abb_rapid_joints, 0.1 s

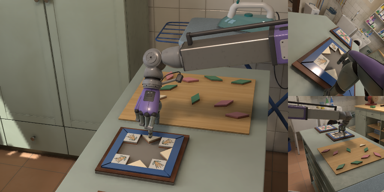R joints -6 78 251 38 -81 -99, 732 178 49, 0 0 -100, -13 99 0, 52, tips 15 -5 122, 15 87 116, 6 36 87, -8 31 78, -18 32 70. Torso joints 706. Base. Camera 285 1260 814, 35 -80 -48, -92 -38 -4
MoveAbsJ [-5.5,77.7,250.7,37.6,-81.4,-99.1], vmax, fine, tool0;
g_MoveTo 52.5;
Set_thumb [14.8,-5.5,122.1];
Set_index [14.6,87.5,116.0];
Set_middle [6.0,36.5,86.6];
Set_ring [-8.5,31.4,78.3];
Set_little [-18.4,32.0,70.0];
Set_torso [706.5];
Set_base [0.0,0.0,0.0];

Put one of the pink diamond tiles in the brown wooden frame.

MoveAbsJ [-2.5,77.0,230.2,37.3,-83.5,-103.6], vmax, fine, tool0;
g_MoveTo 38.3;
Set_thumb [14.8,4.5,121.1];
Set_index [16.6,75.5,105.0];
Set_middle [6.0,36.1,87.3];
Set_ring [-8.5,31.0,77.8];
Set_little [-18.2,32.0,70.2];
Set_base [0.0,0.2,0.0];
